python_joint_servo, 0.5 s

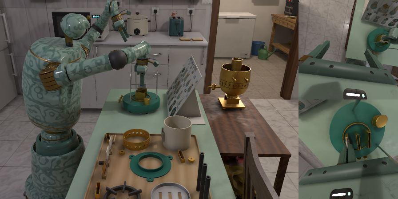R joints 122 -3 -99 73 -104 104 -132, 530 69 131, -1 0 -100, -12 -99 0, 2. L joints 162 74 -94 121 162 -136 101, 415 342 346, 42 0 -91, -1 -100 0, 110. Torso joints 176. Base. Camera 593 -1443 705, -1 91 -41, 100 2 1
right.servo_j([2.138, -0.044, -1.727, 1.271, -1.814, 1.810, -2.304])
right.gripper.move(0.002)
left.servo_j([2.835, 1.287, -1.644, 2.109, 2.834, -2.379, 1.758])
left.gripper.move(0.110)
torso.move(0.176)
base.move(0.000, 0.000, 0.000)

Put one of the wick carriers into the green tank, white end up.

right.servo_j([2.114, -0.041, -1.734, 1.283, -1.823, 1.787, -2.285])
right.gripper.move(0.000)
left.servo_j([2.835, 1.287, -1.644, 2.108, 2.833, -2.379, 1.757])
